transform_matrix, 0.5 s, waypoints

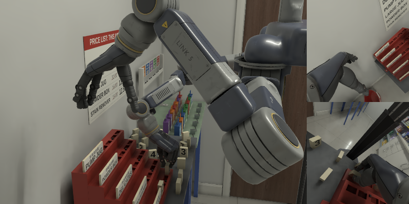R 384 16 60, 3 -1 -100, -99 -15 -3, 3, tips 15 34 124, 16 58 126, 7 45 65, -10 42 57, -22 41 52. L 373 418 411, 0 0 -100, -100 0 0, 96, tips 15 12 123, 21 -106 124, 4 -106 125, -13 -107 122, -28 -104 102. Base. Camera 44 961 610, 37 -88 -30, -92 -39 0
right matrix: 0.147 -0.989 0.030 0.384 -0.989 -0.148 -0.012 0.016 0.016 -0.028 -0.999 0.060; gripper: 0.003; thumb: 0.015 0.034 0.124; index: 0.016 0.058 0.126; middle: 0.007 0.045 0.065; ring: -0.010 0.042 0.057; little: -0.022 0.041 0.052
left matrix: 0.001 -1.000 -0.003 0.373 -1.000 -0.001 -0.004 0.418 0.004 0.003 -1.000 0.411; gripper: 0.096; thumb: 0.015 0.012 0.123; index: 0.021 -0.106 0.124; middle: 0.004 -0.106 0.125; ring: -0.013 -0.107 0.122; little: -0.028 -0.104 0.102
base: 0.000 0.000 0.000

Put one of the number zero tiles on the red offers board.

right matrix: 0.147 -0.989 0.031 0.384 -0.989 -0.147 -0.012 0.016 0.016 -0.029 -0.999 0.062; gripper: 0.010; thumb: 0.015 0.028 0.125; index: 0.015 0.065 0.126; middle: 0.007 0.045 0.066; ring: -0.011 0.041 0.058; little: -0.021 0.041 0.053
left matrix: 0.002 -1.000 -0.003 0.373 -1.000 -0.002 -0.002 0.418 0.002 0.003 -1.000 0.411
